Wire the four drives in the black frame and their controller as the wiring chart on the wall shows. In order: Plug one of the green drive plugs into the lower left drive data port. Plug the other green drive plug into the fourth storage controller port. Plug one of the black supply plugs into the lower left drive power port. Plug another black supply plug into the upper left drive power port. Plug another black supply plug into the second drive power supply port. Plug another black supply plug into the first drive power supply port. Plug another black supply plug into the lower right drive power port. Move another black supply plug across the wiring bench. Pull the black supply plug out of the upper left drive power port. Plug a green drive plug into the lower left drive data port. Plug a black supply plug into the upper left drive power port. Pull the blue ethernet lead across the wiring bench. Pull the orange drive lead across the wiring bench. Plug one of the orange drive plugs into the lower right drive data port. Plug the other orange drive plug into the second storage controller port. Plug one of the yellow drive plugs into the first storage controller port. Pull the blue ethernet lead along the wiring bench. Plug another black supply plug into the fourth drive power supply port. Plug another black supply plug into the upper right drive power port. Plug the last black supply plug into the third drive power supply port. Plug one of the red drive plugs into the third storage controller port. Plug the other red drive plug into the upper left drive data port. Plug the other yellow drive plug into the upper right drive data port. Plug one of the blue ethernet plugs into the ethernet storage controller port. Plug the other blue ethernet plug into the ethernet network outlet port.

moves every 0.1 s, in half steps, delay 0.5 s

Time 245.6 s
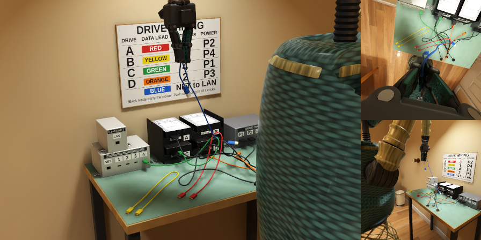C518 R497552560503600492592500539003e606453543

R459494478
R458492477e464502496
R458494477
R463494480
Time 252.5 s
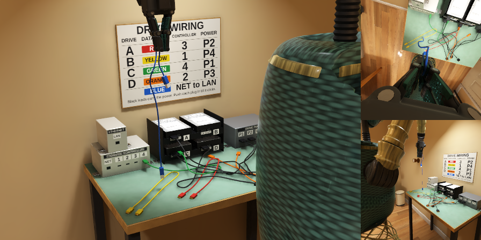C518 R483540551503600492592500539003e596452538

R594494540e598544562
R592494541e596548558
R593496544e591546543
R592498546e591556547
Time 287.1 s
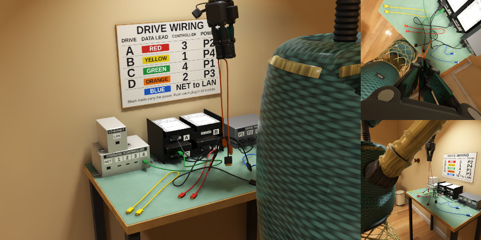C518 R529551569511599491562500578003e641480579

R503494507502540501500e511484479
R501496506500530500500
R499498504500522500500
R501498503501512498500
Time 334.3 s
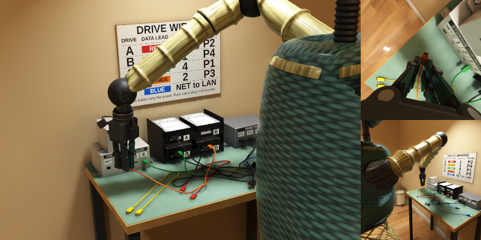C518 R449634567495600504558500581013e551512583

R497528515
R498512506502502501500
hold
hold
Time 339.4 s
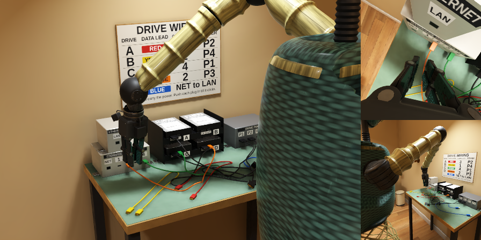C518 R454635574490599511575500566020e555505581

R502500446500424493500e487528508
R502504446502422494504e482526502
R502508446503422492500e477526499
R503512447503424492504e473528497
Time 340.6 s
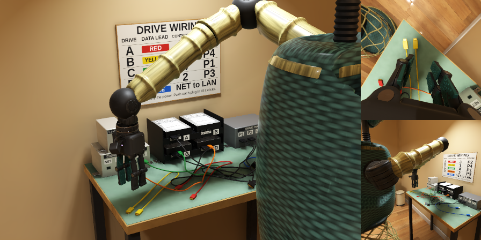C518 R457638538502600502421500562043e548523588

hold
hold
hold
hold
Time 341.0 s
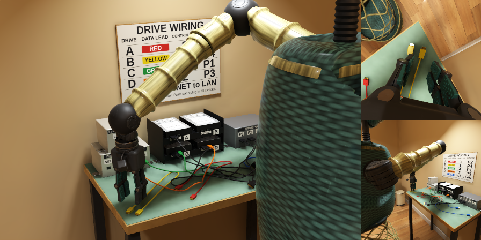C518 R457647533502600505408500539043e543528585

hold
hold
R502502501497502501477
R505504503493504503500
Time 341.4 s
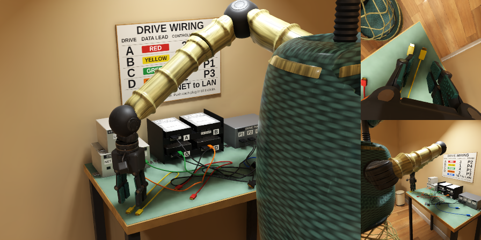C518 R457647532502600505408500538043e543529586

R507506504490504505500
R507508504487502506500
R505508503490502505500
R502510501
R500510500
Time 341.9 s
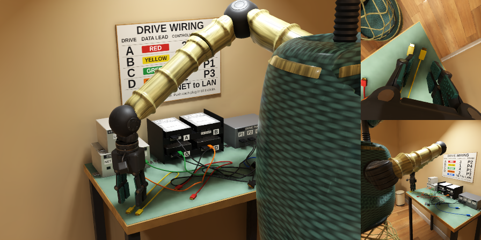C518 R457647533502600504408500539039e543529587

R500512500
R500512500
R500510500498500499500
R501506498
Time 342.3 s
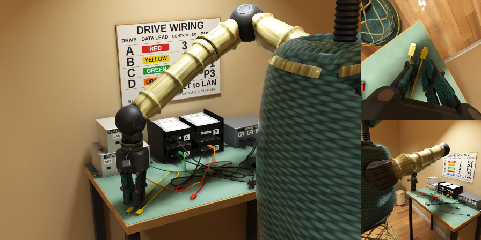C518 R459649534498600496409500541020e548533592

R500500500500500500500
hold
hold
hold
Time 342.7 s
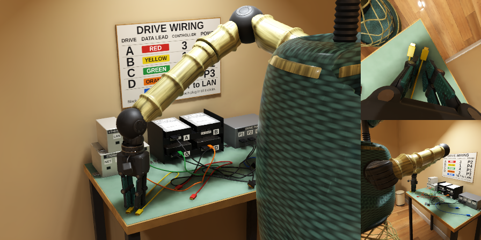C518 R459652534498600496409500541020e548534592

hold
hold
R501500498500500500492
hold
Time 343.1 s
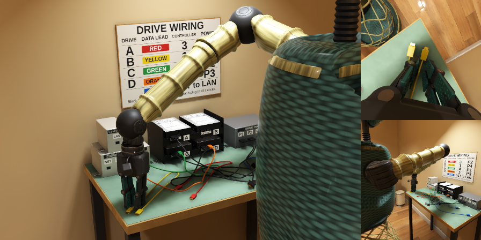C518 R459652534498600495409500541020e548534592

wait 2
R498500499500500500493
hold
R500500500
hold
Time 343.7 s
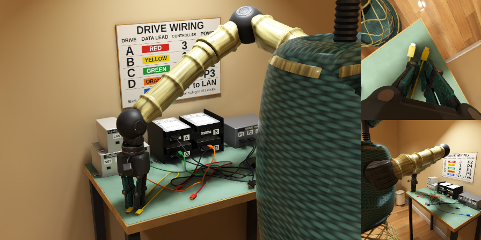C518 R459652534498600495409500541014e548534592

hold
R499472502500504500500
R498444506500512500500
R494432520500534500500e524458499
R490440537498558499500e526460500
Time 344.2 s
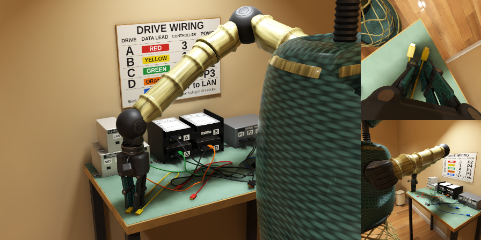C518 R459652534498600495409500541013e548534592

R487462546498572499500e519464496
R487482546500576500500e512468493
R488494547500576500500e507472490
R487494549500576500500e503472488
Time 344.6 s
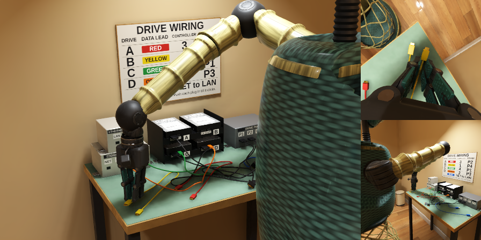C518 R458644535497600496412500547013e550530591

R488498547500576500500e499476487
R487498549502576501500e497472483
R487500549502576501500e493474481
R488500547502576501500e491476480
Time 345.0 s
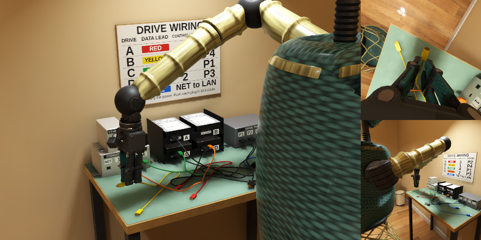C518 R456637544495600497449500586013e554522591

R487502549502578501500e487478480
R487506549500578500500e484480477
R486510551500576500500e479486477
R486516551502574501500e475494479
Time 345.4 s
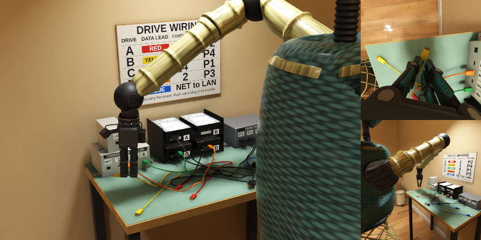C518 R453636555494600500504500600013e554517588

R487520546502564501500e476500482
R488524540502550501500e475506486
R490524529502534501500e479510491
R492520519502520501500e486510496
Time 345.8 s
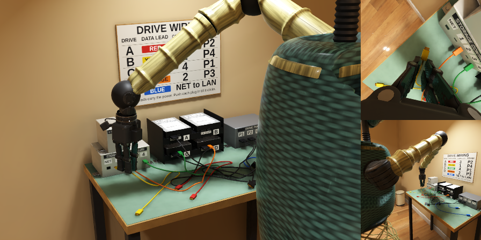C518 R450637566494600504559500581013e551512584

R497512508500510500500
R499504502
hold
hold
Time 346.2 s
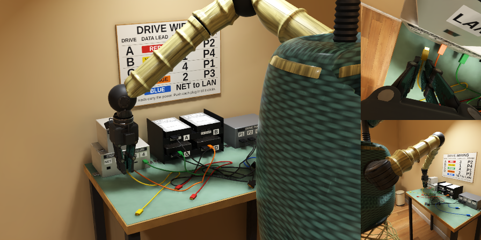C518 R448642575496600506588500548013e546513580

hold
hold
hold
hold
R499498504
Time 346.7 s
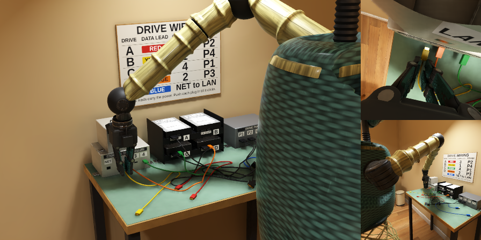C518 R447644577497600507591500542013e544514580

R499496509
R497498508
R496502507503498499500
R497504505
R497504505500500500500
R498502506
R499502509
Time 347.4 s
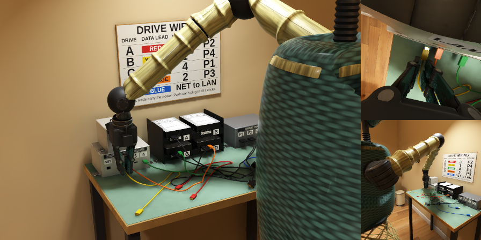C518 R447644578497600507591500542013e545514580

R498500511
R494500513
R495500516
R495500516
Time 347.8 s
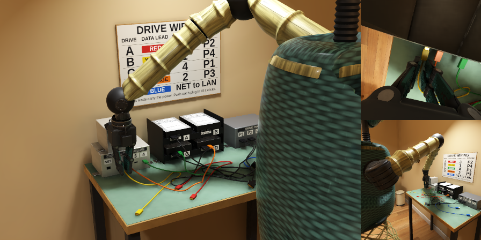C518 R446644579497600507590500543013e544515580

hold
hold
R499500504
R502500501502500501510
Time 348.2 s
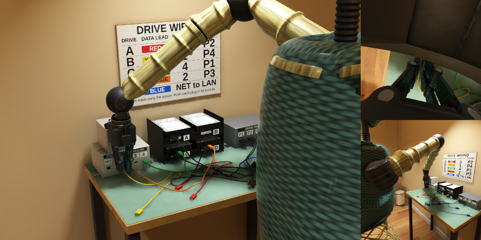C518 R446644580497600506590500543013e544516581

R502500501502500501506
hold
hold
R500498500
R500488500
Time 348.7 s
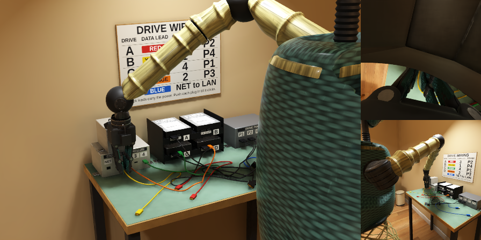C518 R445644581497600506590500543013e544516581

R501480498
R501484498
hold
hold
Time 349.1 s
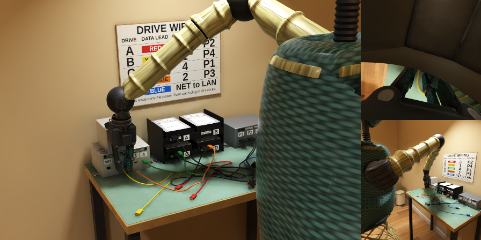C518 R446644581496600507590500543019e544516581

hold
hold
R510476492e514484500
R523452484e530462498
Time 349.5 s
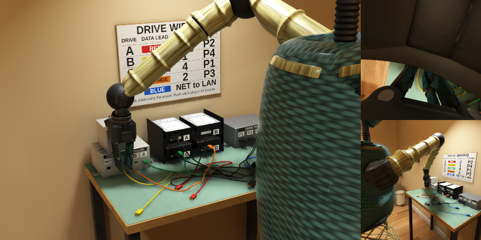C518 R446641581496600507590500543019e545514580

R544428483e550444500
R564418489498502499506e569436504
R584430503495500497500e584442514
R600452515493500496509e595456524
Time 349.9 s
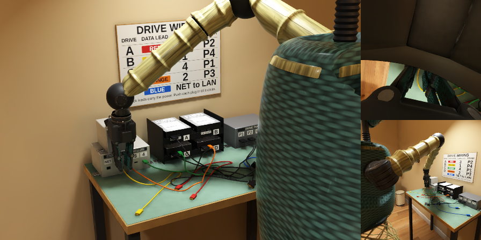C518 R446642581496600507590500543019e545514580

R609472523493500496500e598468528
R610482526493500496508e600478530
R610488529493500496500e600484530
R612494530493500496508e600488527
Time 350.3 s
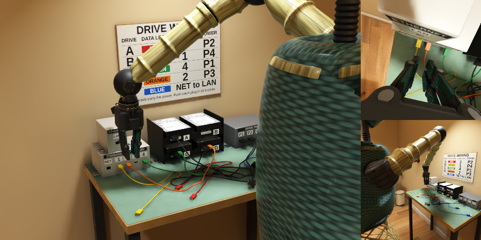C518 R454628578496600507591500542023e556503580

R612496533493500496500e602492523
R614498534495500497508e604498523
R611500532496500495500e604502520
R609504531494500494504e600504515
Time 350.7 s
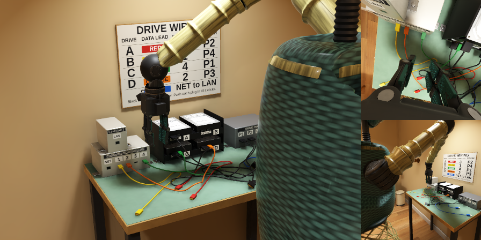C518 R477620582498600503590500543039e577494585

R593506525493500496500e586506511
R577506521e571508508
R554510516498500496500
R534510510
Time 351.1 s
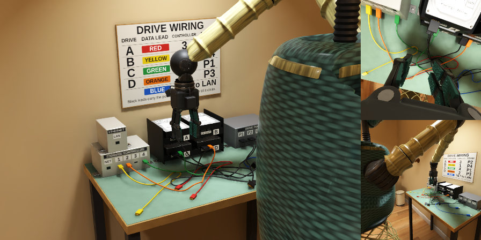C518 R501619589500600499590501543054e599492590

R516506505
hold
hold
hold
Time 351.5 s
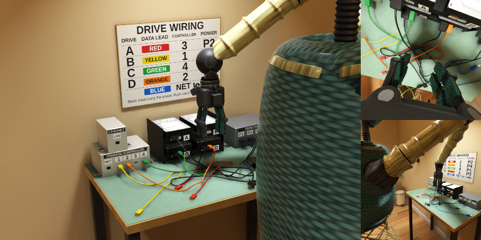C518 R521620594502600495590501543058e619494593

hold
hold
hold
hold
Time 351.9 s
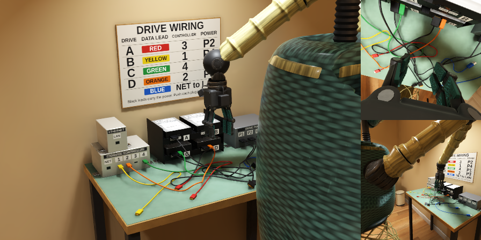C518 R526622596503600494590500543058e622494594

R512482496500488500500
R527468491498472499495
R549482484498452499500e560512503
R566508479497434498489e569528512
R576524478497424498500e569534512
R577528477498422496491e566532509
R576528475499424497500e561530506
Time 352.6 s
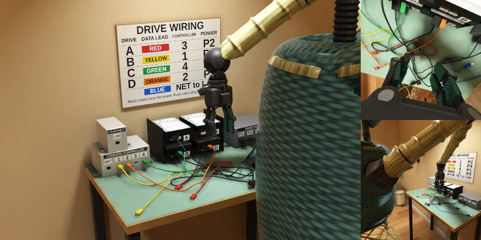C518 R528619595504600494587500548058e624494593

R573528476499426497491e560528503
R575534477501424496500e555528503
R576540478501424496492e555530500
R574550479501424496500e551534502
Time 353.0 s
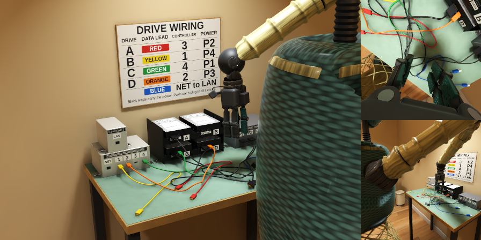C518 R542621591507600495553500584042e638498594

R569560478501428496496e542538506
R554564483501442496500e527534510
R537560488502460497500e508530513
R519544493501478498500
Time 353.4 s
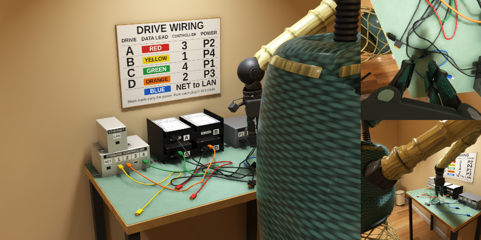C518 R559628586511599501499499600025e651505595

R510530495500488500500
R504514498
hold
hold
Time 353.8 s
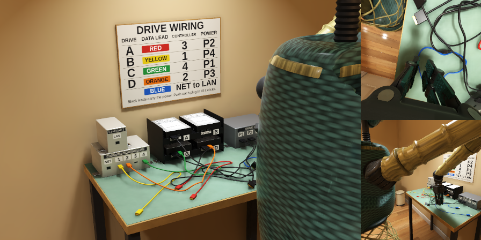C518 R572641582512599506452500588018e661513597

hold
R500500500
hold
hold
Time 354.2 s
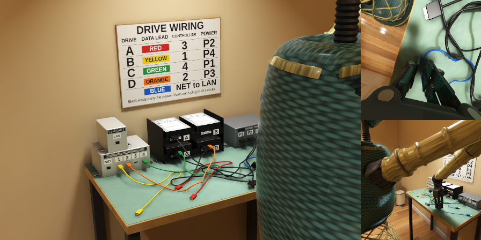C518 R575647581511599508445500584018e661516598

hold
R498502499
R497506501501498498500
R499510502
R499512502500498500500
R500512500
R498510499
R498508499
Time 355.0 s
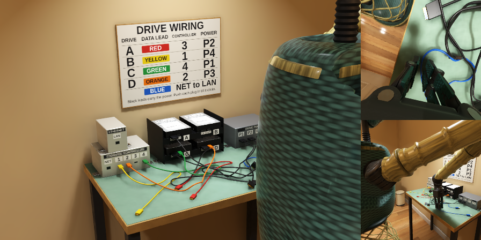C518 R575647581511599508445500584018e661516598

hold
hold
R500500500500500500482
hold
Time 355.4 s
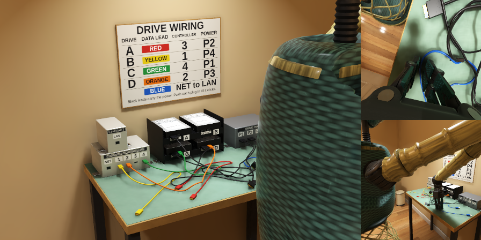C518 R574650582511599508444500583018e659517600

hold
hold
hold
hold
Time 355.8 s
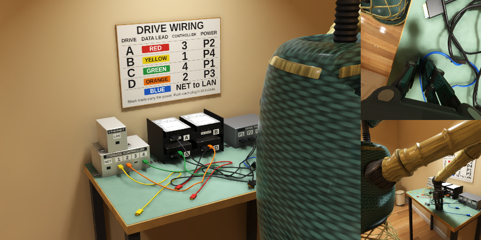C518 R574651582511599508444500583018e658518600

R511494498497500498500
R525488495493502496500e531502489
R536486492490504493500e542504487
R543490492488504492500e544504483
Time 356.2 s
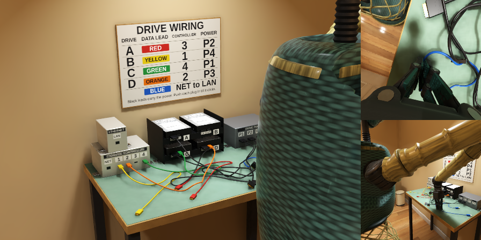C518 R574651582511599508444500583003e658518600

R548494493487504491500e547508483
R550498492487504491500e543510482
R542502494491504492500e534510489
R532504495493502493500
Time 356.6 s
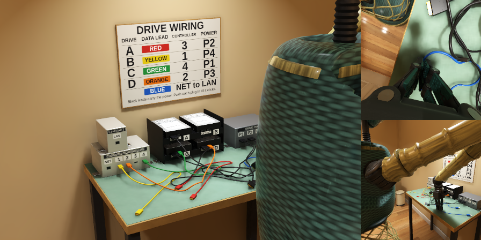C518 R577650581513599506445503583003e661518599

R522506495
R515506495497500498519
R507504497
hold
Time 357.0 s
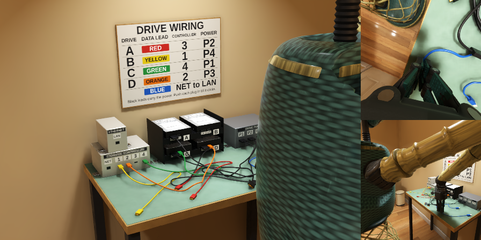C518 R587648580518598496448513584003e672520595

hold
R498498499
R500488500
R500478500
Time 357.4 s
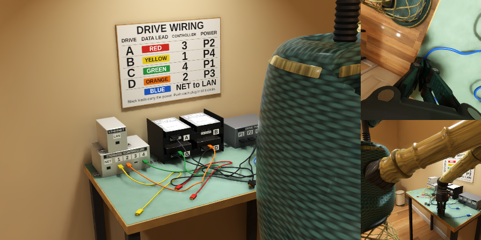C518 R593650579521597492449518584003e676522594

R499484497
R498494499
hold
hold
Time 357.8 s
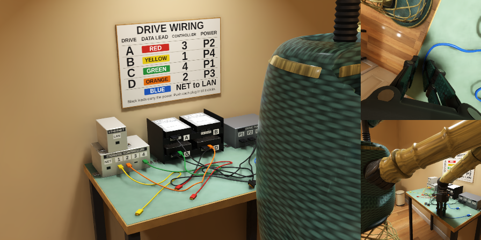C518 R593650579521597491449519584022e676522594

hold
hold
hold
R488482504503518502500
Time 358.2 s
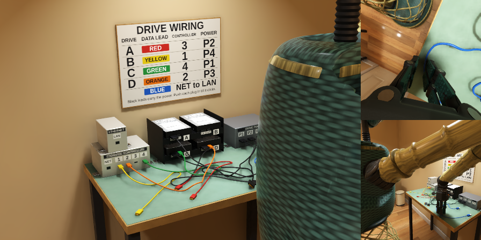C518 R593647579521597491449519584022e678520592

R474466507508536503503e504488491
R462462506509556504500e497484493
R457470508509570504504e489482498
R456478509509576504500e481480500
R457484508509578501500e479482503
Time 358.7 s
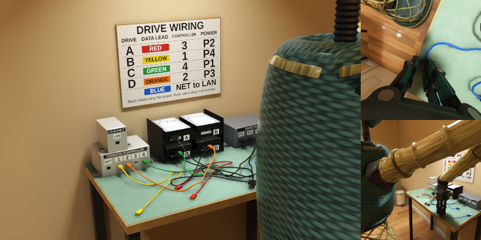C518 R593647579521597491449519584022e678520592

R458488506509578501500
R458492506507580500500
R458496506506578499500e460478507
R456500509506580499503e456482509
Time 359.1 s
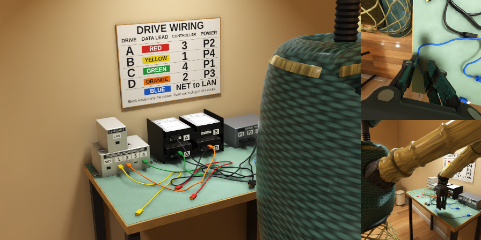C518 R586640580515598491485512598027e677517591

R455506511506580499500e450480510
R455510511504576498500e445480512
R458512513504566498500e449486512
R466512511501552498500e457492510
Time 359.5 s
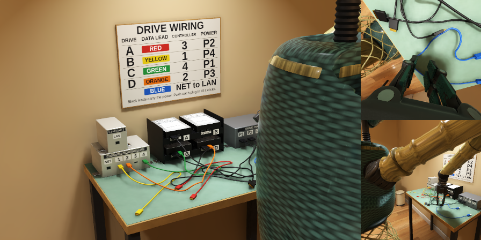C518 R577637582509599490542505590027e670511592

R476512508500536500500e471498507
R484508506502522501500e482500505
R492504502502512501500
hold
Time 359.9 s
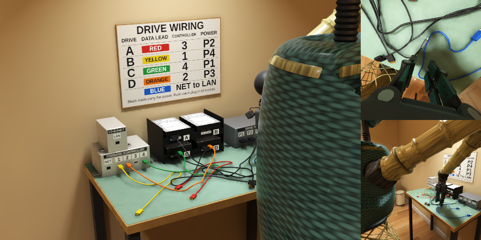C518 R567638584505599490586501551030e658507594

hold
R500500500
hold
hold
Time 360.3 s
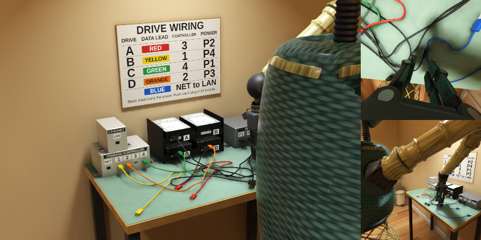C518 R561641587503599490597500524030e651506596

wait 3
R498508506496490499494
R500518512494480498490
R501518513496480499500
R499514509498486499500
R499516504498492499500
